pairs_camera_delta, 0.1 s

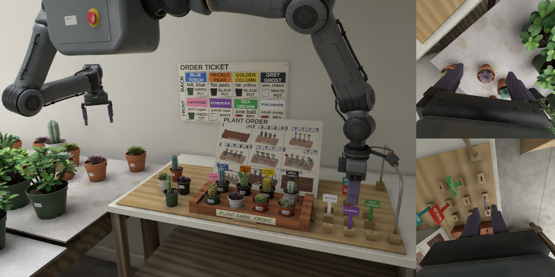R 417 170 932, 3 96 27, -37 26 -89, 26. L -478 -77 1411, 3 96 27, -92 14 -37, 94. Base. Camera 567, -3 -96 -27

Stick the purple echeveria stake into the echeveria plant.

R: position x=+0 y=+15 z=+4 rotation rx=+0.0 ry=+0.0 rz=-0.1 | L: position x=+0 y=+0 z=+0
